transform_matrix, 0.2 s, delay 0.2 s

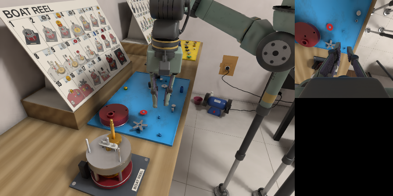R 570 93 110, 1 0 -100, -100 2 -1, 18. Camera 586 512 387, 5 -84 -55, -100 -6 1
matrix: -0.018 -1.000 0.008 0.570 -1.000 0.018 0.005 0.093 -0.005 -0.007 -1.000 0.110; gripper: 0.018

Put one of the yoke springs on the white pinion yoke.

matrix: 0.094 -0.996 0.003 0.529 -0.996 -0.094 0.003 0.031 -0.003 -0.003 -1.000 0.059
